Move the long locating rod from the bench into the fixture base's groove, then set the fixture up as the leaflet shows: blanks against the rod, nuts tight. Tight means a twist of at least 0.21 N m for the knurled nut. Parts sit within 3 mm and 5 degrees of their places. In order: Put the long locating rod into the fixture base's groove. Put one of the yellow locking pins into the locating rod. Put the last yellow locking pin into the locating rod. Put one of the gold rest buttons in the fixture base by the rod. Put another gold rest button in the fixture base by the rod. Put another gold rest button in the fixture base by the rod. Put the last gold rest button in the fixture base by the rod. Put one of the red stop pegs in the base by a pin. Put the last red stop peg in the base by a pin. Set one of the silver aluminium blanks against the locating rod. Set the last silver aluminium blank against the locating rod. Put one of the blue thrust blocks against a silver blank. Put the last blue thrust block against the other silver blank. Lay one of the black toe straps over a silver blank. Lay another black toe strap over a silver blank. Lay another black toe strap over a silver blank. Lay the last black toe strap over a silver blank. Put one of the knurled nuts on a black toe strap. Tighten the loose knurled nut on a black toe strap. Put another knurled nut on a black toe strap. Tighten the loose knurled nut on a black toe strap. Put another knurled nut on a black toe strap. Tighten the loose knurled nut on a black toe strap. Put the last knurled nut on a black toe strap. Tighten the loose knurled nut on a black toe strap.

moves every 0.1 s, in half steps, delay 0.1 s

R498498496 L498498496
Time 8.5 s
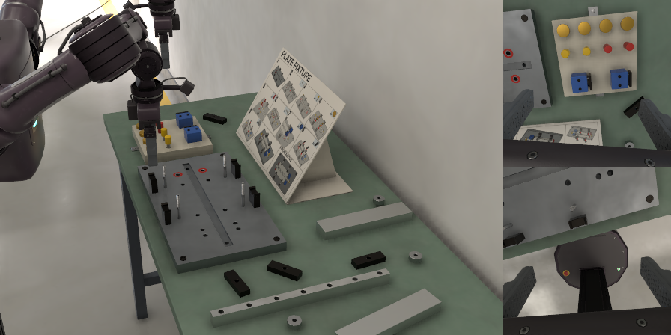C531 R440682578500600500514500401110e435594506 L437669687500600500486500599110e362592685

R498494496 L497494498
R498486499e501488503 L497484498e505484499
R498472499e502472504 L498470496e505470499
R498460496e501462503 L498458496e507460500
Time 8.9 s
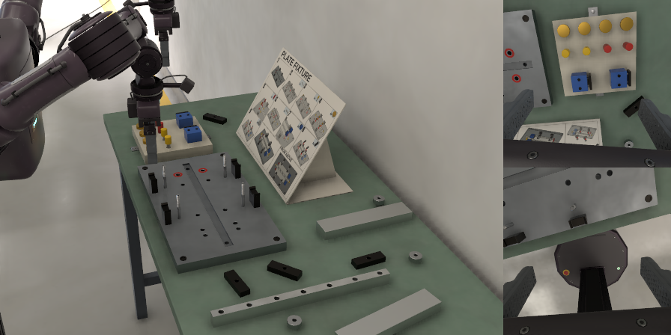C531 R440679578500600500514500401110e435592505 L436667687500600500486500599110e362591685

R498450496e499458502 L497450498e507456497
R497448498e499456502 L497448498e506454494
R498454499e501458503 L498454496e507456497
R499458497e502460504 L499458497e507458500
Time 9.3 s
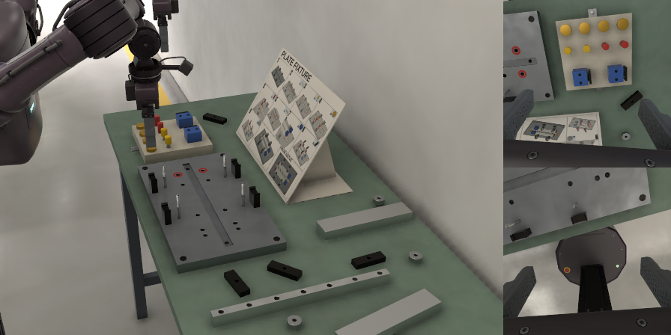C531 R440668578500600500514500401110e435581505 L436655687500600500485500599110e362579684

R499458497e501458503 L499456497e507456500
R498458496e501458503 L498456496e505456499
R498460496e501460503 L498458496e505458499
R497458498e501462503 L497458498e505460499
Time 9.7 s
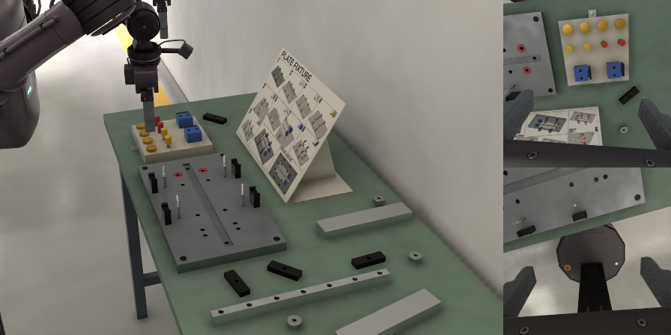C531 R440660578500600500514500401110e435574505 L437647687500600500485500599110e362572684

R497460498e502464504 L497460498e505460499
R498460496e502462504 L497460498e505460499
R498460496e501460503 L498460496e507458500
R499464497e502462504 L498462496e507460500
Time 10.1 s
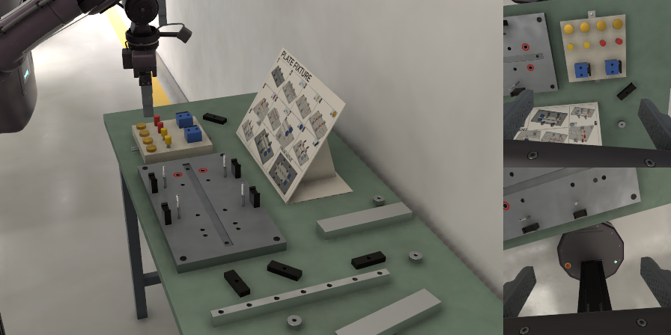C531 R440651578500600500514500401110e435565505 L436638687500600500485500599110e362563684

R498476496e506470506 L498474496e508468502
R497488498 L498488496
hold
hold
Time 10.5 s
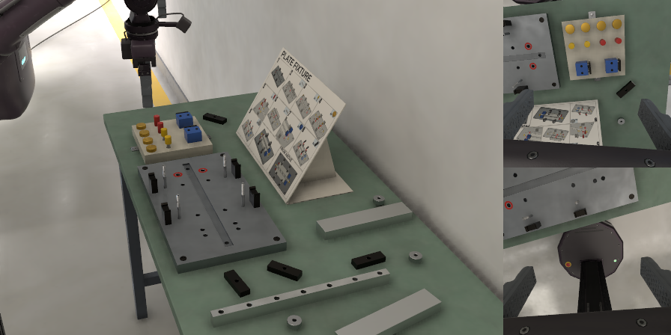C531 R440647578500600500514500401110e435559506 L436635687499600500486500599110e362557685

hold
hold
R498498496
L496498500
L492500505501498498500
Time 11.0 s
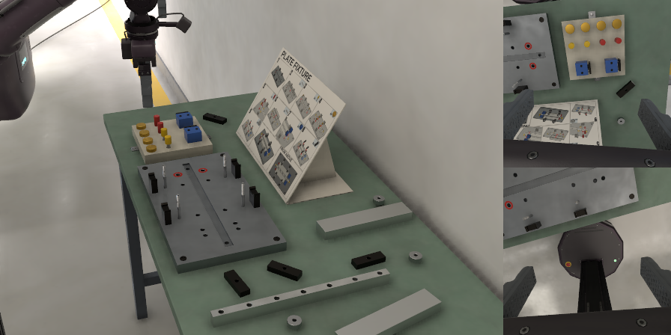C531 R440647578500600500514500401110e435559506 L436634687500600500486500599110e362557685

L489500510501494498500
L485504517499492497500e492502502
L481506524499490497500e486504503
L475510527499488497500e481510508
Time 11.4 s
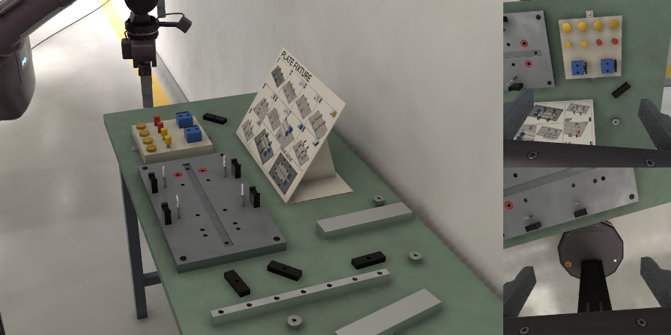C531 R440647578500600500514500401110e435559506 L434635691501600500480501598110e359559686

L471514529498488496500e478514510
L469520533498486496500e475520511
L466526533498484496500e474524512
L466534529495484497500e473528514
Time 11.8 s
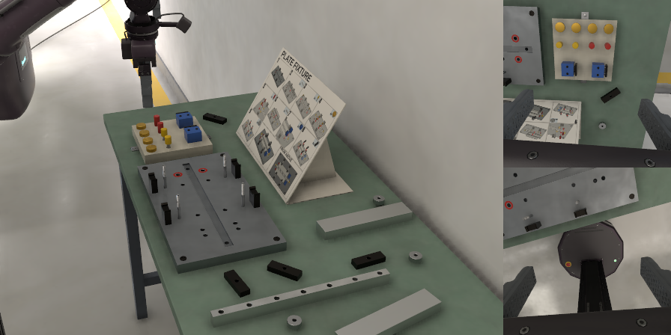C531 R440647578500600500514500401110e435559506 L429640698504600498471503596110e353562688

L467540524495484497500e473534514
L465548519494484499500
L469554509492486498500
L474560501490486497500e478552517
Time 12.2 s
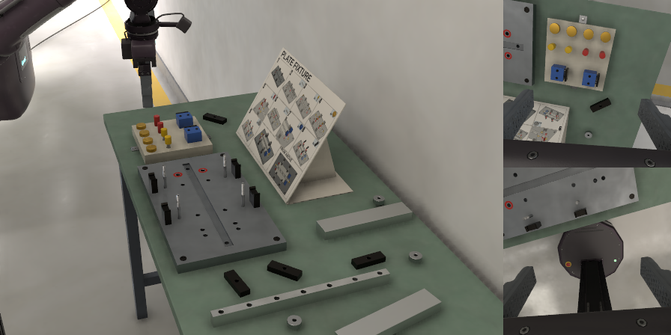C531 R440647578500600500514500401110e435559505 L422650704506600493460509591110e346570691

L478566489489490498500e487558518
L486570480490492501500e494560517
L494572471490494501500e504566516
L503570460491498499500e508564514
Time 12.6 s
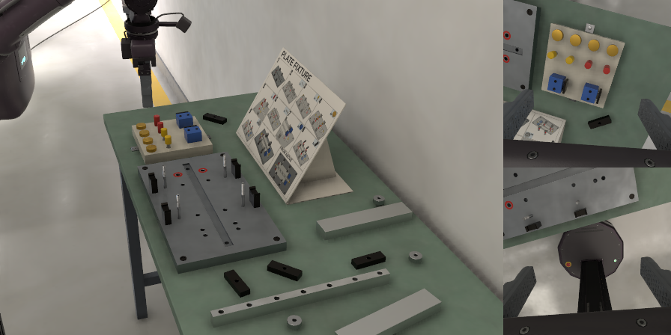C531 R440647578500600500514500401110e435559505 L418667701508598485452517586110e342584695

L509568450491502499500e519560511
L515564444493504500500e526558511
L519558441495508501500e533554511
L524552440496510502500
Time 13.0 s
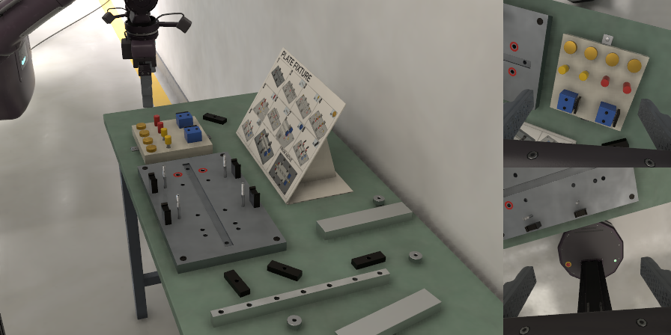C531 R440647578500600500514500401110e435559505 L421680691507598479454522586110e344593697

L526546441499512502500
L525540443502512501500e545536503
L525532447504514500500e547530503
L524526452506516501500e551522500
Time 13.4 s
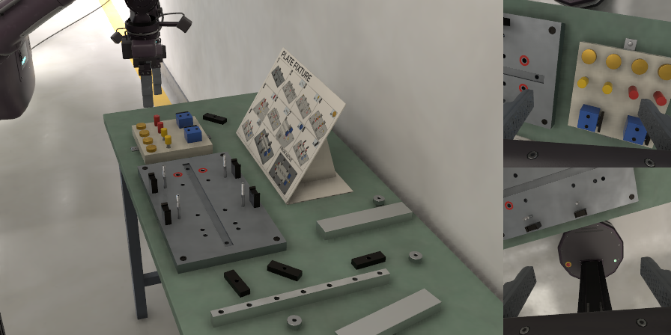C531 R440646578500600500514500401110e435558506 L428691677503598479463521591110e355604698

L523520458507516500500e551508500
L522514467509514501500e549494499
L520510475512514500500e549494497
L516508481512512500500e544492496
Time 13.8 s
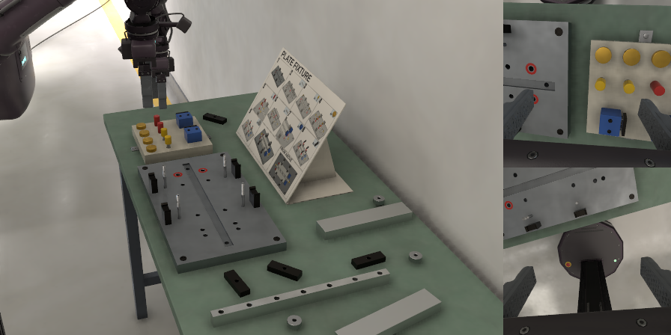C531 R440647578500600500514500401110e435559506 L434695670500599485474514595110e365604698

L511506486512510500500e540488496
L512500491513510498500e538490495
L512498496512510500500e534486494
L507498500510508499500e528490496
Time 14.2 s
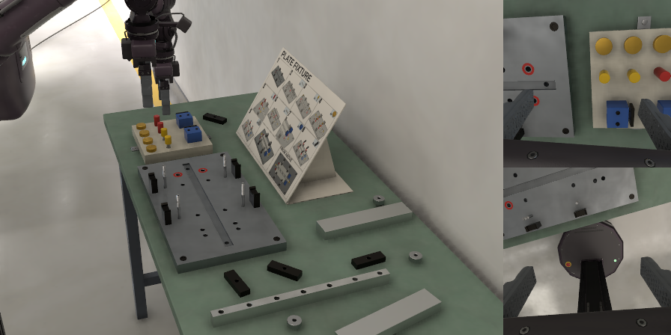C531 R440646578500600500514500401110e435558506 L437696668499600494482506598110e372601697

L506498501510506499500
L504498500507504500500e521492496
L504496500505502499500
L500498500503502499500
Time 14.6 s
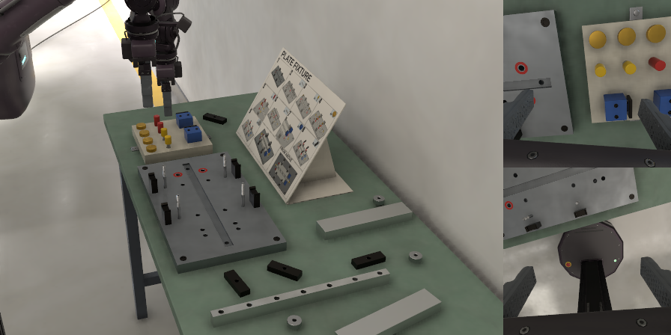C531 R440646578500600500514500401110e435558506 L438696669500600500485500599110e375599696

hold
hold
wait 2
L498496496
L497496493
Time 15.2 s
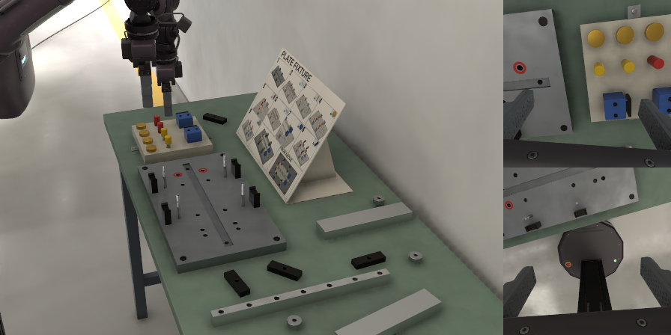C531 R440647578500600500514500401110e435558506 L438696669500600500486500599110e375599696

hold
hold
hold
B502499501
B508497505
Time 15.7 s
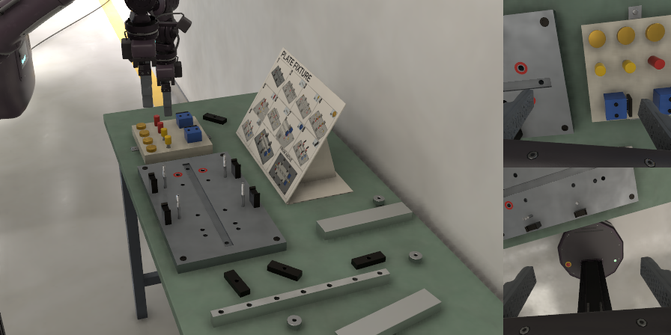C531 R440647578500600500514500401110e436558506 L438696669500600500486500599110e376599696

B517494510
B526490516
L507500497 B534487520
B539485523
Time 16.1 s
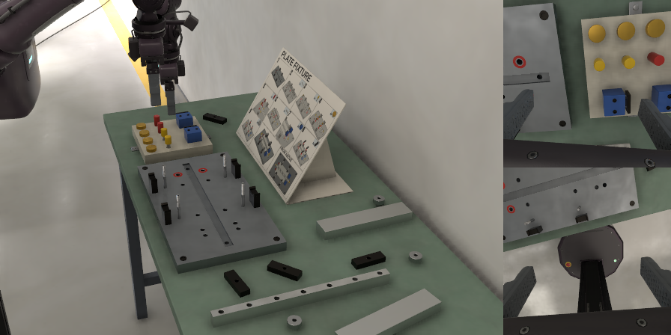C531 R446646579500600500517500401110e444558507 L441696670500600500483500599110e379599695

B543484526
B544484527
B544484526
B541485524
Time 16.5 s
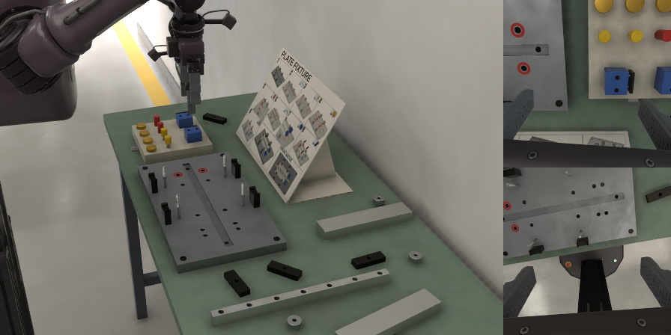C531 R468647583500600500526500403110e474558512 L455696673500600500474500597110e390599693

B536487522
B528489518
B520492512
B512495507
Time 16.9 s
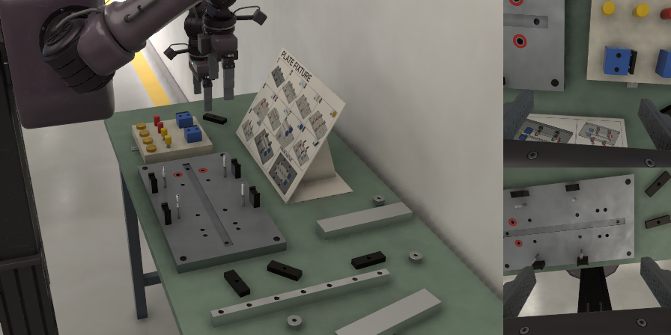C531 R482647588500600500531500405110e490558516 L463696677500600500468500595110e396599692

hold
hold
hold
hold
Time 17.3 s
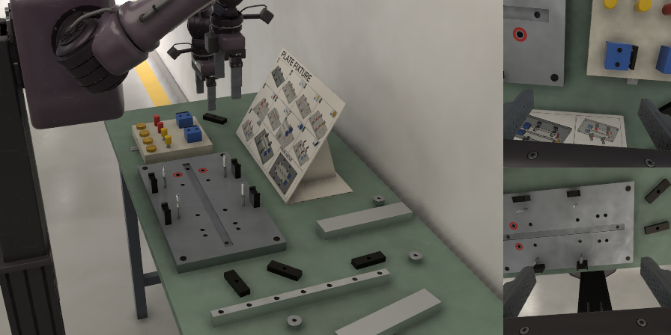C531 R482646588500600500532500405110e491558516 L463696677500600500468500595110e397599692

hold
hold
hold
hold
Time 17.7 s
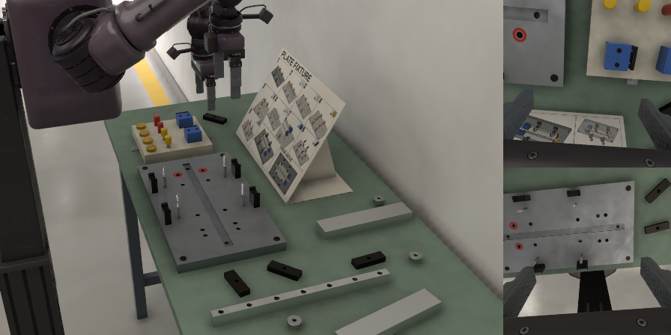C531 R483647588500600500532500405110e491558516 L464696677500600500468500595110e397599692

hold
hold
R504508486500512500460e499498495 L488500497
R514520473500528500460e495492485 L475502499
